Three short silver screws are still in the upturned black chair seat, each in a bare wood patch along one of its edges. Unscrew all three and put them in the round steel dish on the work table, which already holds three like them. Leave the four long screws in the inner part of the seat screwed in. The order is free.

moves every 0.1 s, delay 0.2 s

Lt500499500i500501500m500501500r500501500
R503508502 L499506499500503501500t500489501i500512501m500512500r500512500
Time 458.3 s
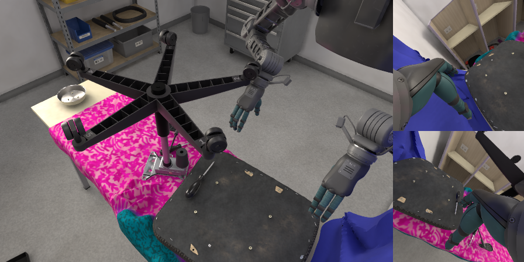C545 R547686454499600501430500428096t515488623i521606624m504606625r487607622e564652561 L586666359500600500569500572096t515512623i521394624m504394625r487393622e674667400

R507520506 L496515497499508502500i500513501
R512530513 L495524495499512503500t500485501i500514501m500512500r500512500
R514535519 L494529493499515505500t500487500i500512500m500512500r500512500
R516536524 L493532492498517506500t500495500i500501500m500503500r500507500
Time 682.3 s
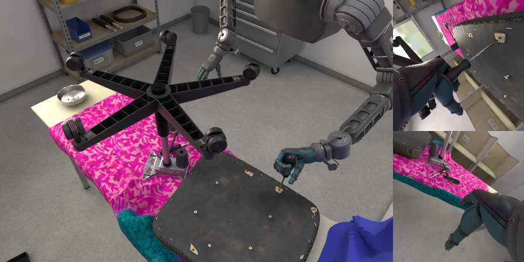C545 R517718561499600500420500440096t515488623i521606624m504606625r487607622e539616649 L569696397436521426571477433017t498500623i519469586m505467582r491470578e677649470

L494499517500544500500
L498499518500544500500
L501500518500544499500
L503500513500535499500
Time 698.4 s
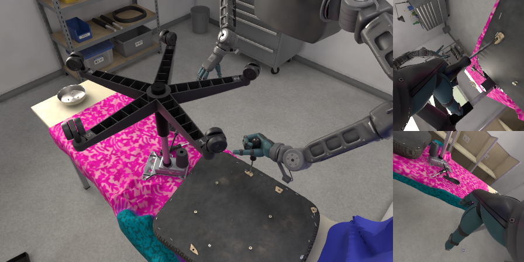C545 R517718560499600500420499440096t515488623i521606624m504606625r487607622e539616649 L537697430403521510485477404019t498500623i519465572m506467571r492471566e636608394

L501501498500495501500
L501501498500497501500
hold
hold
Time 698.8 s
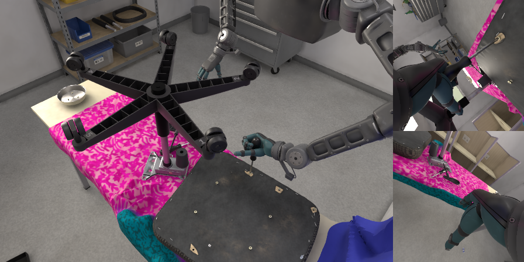C545 R517718560499600500420499440096t515488623i521606624m504606625r487607622e539616649 L537697429402521500495477403019t498500623i519465572m506467571r492471566e639609395

hold
L500502498500496500500
L500503495500488500500
L502502492500482501500
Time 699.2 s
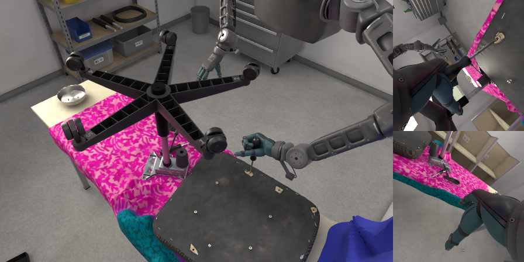C545 R517718560499600500420499440096t515488623i521606624m504606625r487607622e539616649 L537697428402521498497477403019t498500623i519465572m506467571r492471567e639609395

L504503492499480501500
L504503492499480501500
L505503493499480501500
L506503492500480501500
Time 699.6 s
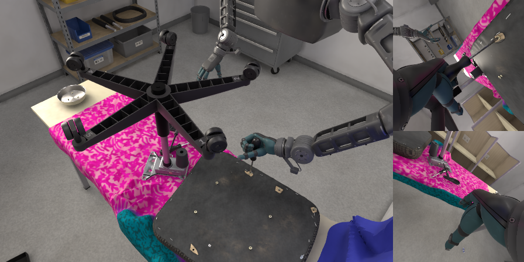C545 R517718560499600500420500440096t515488623i521606624m504606625r487607622e539616649 L537697425406521475520477405019t498500623i519465572m506466571r492470567e645612397

L507503492500480501500
L508503493499479501500
L508504494499479500500
L508504493500479500500
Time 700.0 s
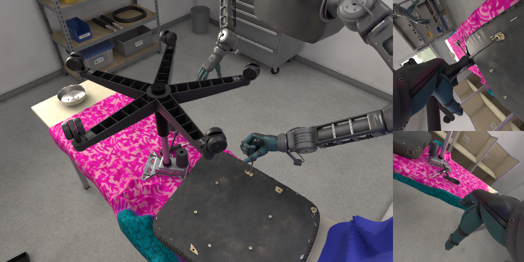C545 R517718560499600500420499440096t515488623i521606624m504606625r487607622e539616649 L539697420416521450545478414020t498501623i519464572m505465571r492470567e651616401

L508504494500479500500t500499500
L508504496499479500500
L509503496499480501500
L510504497499480501500
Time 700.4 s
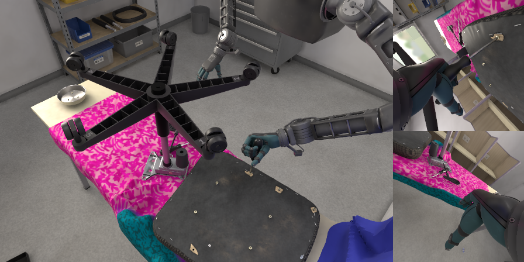C545 R517718560499600500420499440096t515488623i521606624m504606625r487607622e539616649 L542697416434522428568477430021t498501623i519464572m505465571r492470567e652619402

L510504497499479501500
L509504498499479500500
L509503499498480500500t499500500
L510503500498480500500
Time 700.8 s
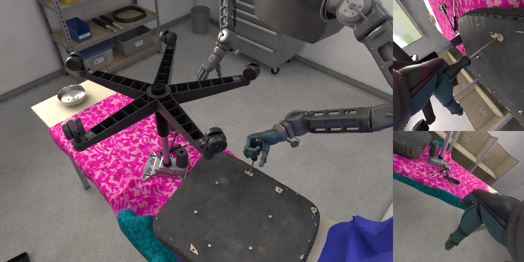C545 R517718560499600500420499440096t515488623i521606624m504606625r487607622e539616649 L546697413457522413585478452020t498500623i519465572m505466571r492470567e650625404

L510503500498479500500
L510503500499479500500
L509504500499480500500
L510503502498480500500
